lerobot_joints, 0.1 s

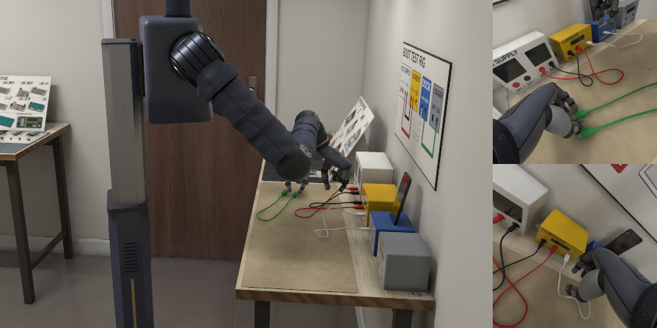R joints 40 20 -67 99 11 -97 87, 506 -65 126, -6 3 -100, 90 -42 -6, 13, tips 15 27 125, 15 67 126, 6 44 74, -10 40 66, -22 39 60. L joints 27 48 -57 84 88 -36 -21, 467 192 28, -22 -29 -93, -80 60 0, 12, tips 15 -28 124, 15 -65 126, 6 -44 75, -10 -40 66, -22 -39 60. Torso joints 837. Base. Camera -111 -1486 685, 22 93 -30, 97 -23 1
{"right_j1.pos": 40.5, "right_j2.pos": 19.6, "right_j3.pos": -67.0, "right_j4.pos": 99.5, "right_j5.pos": 11.0, "right_j6.pos": -97.4, "right_j7.pos": 87.2, "right_grip.pos": 14, "right_thumb_x.pos": 14.9, "right_thumb_y.pos": 26.8, "right_thumb_z.pos": 124.5, "right_index_x.pos": 15.3, "right_index_y.pos": 66.6, "right_index_z.pos": 125.9, "right_middle_x.pos": 5.8, "right_middle_y.pos": 43.6, "right_middle_z.pos": 73.9, "right_ring_x.pos": -10.1, "right_ring_y.pos": 39.9, "right_ring_z.pos": 65.9, "right_little_x.pos": -21.7, "right_little_y.pos": 38.9, "right_little_z.pos": 59.6, "left_j1.pos": 26.6, "left_j2.pos": 47.6, "left_j3.pos": -57.1, "left_j4.pos": 84.2, "left_j5.pos": 87.8, "left_j6.pos": -36.2, "left_j7.pos": -21.3, "left_grip.pos": 13, "left_thumb_x.pos": 14.8, "left_thumb_y.pos": -27.6, "left_thumb_z.pos": 124.5, "left_index_x.pos": 15.2, "left_index_y.pos": -65.5, "left_index_z.pos": 125.7, "left_middle_x.pos": 6.5, "left_middle_y.pos": -43.7, "left_middle_z.pos": 74.5, "left_ring_x.pos": -9.8, "left_ring_y.pos": -40.2, "left_ring_z.pos": 66.0, "left_little_x.pos": -21.6, "left_little_y.pos": -39.0, "left_little_z.pos": 59.6, "t1.pos": 837.1, "forward.pos": 0.0, "left.pos": 0.0, "turn_left.pos": 0.0}

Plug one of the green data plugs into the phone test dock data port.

{"right_j1.pos": 40.5, "right_j2.pos": 19.6, "right_j3.pos": -67.0, "right_j4.pos": 99.5, "right_j5.pos": 11.0, "right_j6.pos": -97.4, "right_j7.pos": 87.2, "right_grip.pos": 14, "right_thumb_x.pos": 15.0, "right_thumb_y.pos": 26.7, "right_thumb_z.pos": 124.5, "right_index_x.pos": 15.1, "right_index_y.pos": 66.6, "right_index_z.pos": 125.9, "right_middle_x.pos": 5.7, "right_middle_y.pos": 43.7, "right_middle_z.pos": 73.9, "right_ring_x.pos": -10.2, "right_ring_y.pos": 40.0, "right_ring_z.pos": 65.9, "right_little_x.pos": -21.4, "right_little_y.pos": 38.8, "right_little_z.pos": 59.7, "left_j1.pos": 26.2, "left_j2.pos": 46.3, "left_j3.pos": -57.0, "left_j4.pos": 82.1, "left_j5.pos": 88.2, "left_j6.pos": -35.6, "left_j7.pos": -23.2, "left_grip.pos": 12, "left_thumb_x.pos": 14.9, "left_thumb_y.pos": -27.8, "left_thumb_z.pos": 124.7, "left_index_x.pos": 15.0, "left_index_y.pos": -65.8, "left_index_z.pos": 125.7, "left_middle_x.pos": 6.4, "left_middle_y.pos": -43.8, "left_middle_z.pos": 74.0, "left_ring_x.pos": -9.8, "left_ring_y.pos": -40.4, "left_ring_z.pos": 65.7, "left_little_x.pos": -21.3, "left_little_y.pos": -39.1, "left_little_z.pos": 59.2, "t1.pos": 837.1, "forward.pos": 0.0, "left.pos": 0.0, "turn_left.pos": 0.0}
